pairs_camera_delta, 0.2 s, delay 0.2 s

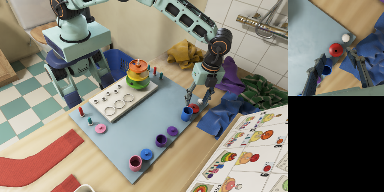R 227 18 763, -4 67 74, 99 -5 10, 68. Base. Camera 634, 4 -68 -74

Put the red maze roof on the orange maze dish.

position x=-1 y=+18 z=+20 rotation rx=+0.0 ry=+0.1 rz=+0.0 | base forward=+0 left=+0 turn_left=+0.0
